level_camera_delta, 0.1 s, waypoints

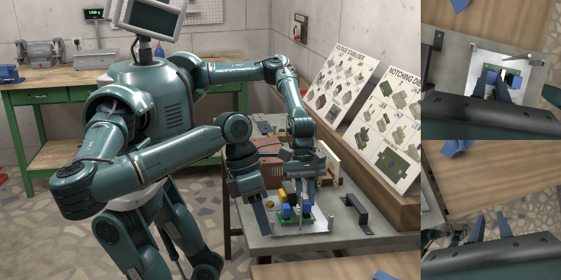R 88 473 681, 28 94 -20, 0 -21 -98, 27. L 244 606 979, 3 95 -31, -100 0 -8, 20. Base. Camera 1524, -2 38 92, 100 4 0

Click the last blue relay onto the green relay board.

R500500501 L500512500500499501491 B500500500
